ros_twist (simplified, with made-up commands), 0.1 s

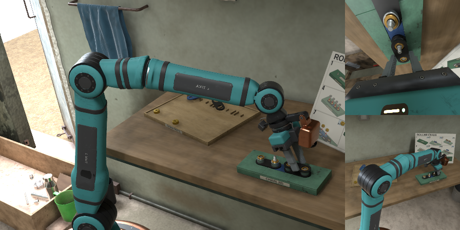R 498 -602 919, 9 -37 -93, 97 23 0, 35. Camera -495 -1451 1809, 49 74 -46, 78 -61 -14

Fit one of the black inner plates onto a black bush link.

twist: {linear: {x: -0.001, y: -0.001, z: -0.004}, angular: {x: 0.00, y: 0.00, z: 0.00}}
gripper: {position: 0.046}
